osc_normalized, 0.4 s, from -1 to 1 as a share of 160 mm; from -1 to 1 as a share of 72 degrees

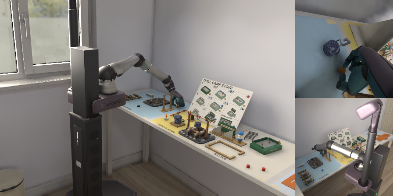R 710 -77 7, -22 -9 -97, 37 -93 0, 7, tips 17 29 107, 18 59 108, 6 43 74, -10 40 66, -22 39 59. Base. Camera -1004 -1306 746, 71 64 -31, 68 -73 4

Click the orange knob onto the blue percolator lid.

[0.000, 0.000, 0.000, 0.000, 0.000, 0.000, 0.88, -0.001, 0.007, -0.006, 0.001, -0.005, -0.004, 0.000, 0.000, 0.000, 0.000, 0.000, 0.000, 0.000, 0.000, 0.000, 0.000, 0.000, 0.000]
